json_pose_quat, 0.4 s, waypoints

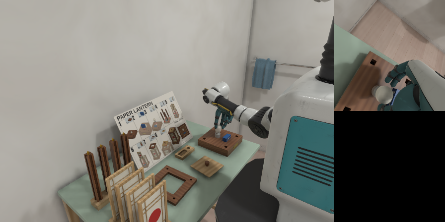R 478 -534 104, 2 36 -93, -10 -93 -36, 43, tips 15 18 125, 23 76 126, 6 75 125, -10 40 66, -22 39 59. Base. Camera -28 454 714, 60 -67 -43, -76 -65 -4
{"arm": {"position": [0.478, -0.534, 0.104], "rotation": [0.183, -0.982, 0.049, -0.002], "gripper": 0.043, "thumb": [0.015, 0.018, 0.125], "index": [0.023, 0.076, 0.126], "middle": [0.006, 0.075, 0.125], "ring": [-0.010, 0.040, 0.066], "little": [-0.022, 0.039, 0.059]}, "base": [0.000, 0.000, 0.000]}

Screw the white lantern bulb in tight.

{"arm": {"position": [0.483, -0.531, 0.104], "rotation": [0.166, -0.888, -0.420, 0.083], "thumb": [0.015, 0.017, 0.125]}}
